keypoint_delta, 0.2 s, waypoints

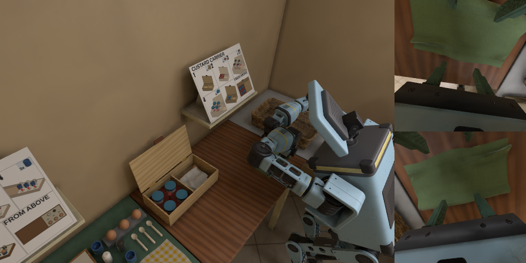R 436 1087 1086, 7 100 -6, -70 0 -71, 64. L 516 1086 1005, 0 100 1, 70 0 71, 63. Base. Camera 1141, 0 65 76, 100 0 0

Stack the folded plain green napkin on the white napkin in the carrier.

R501506500 L499506502 B500500500
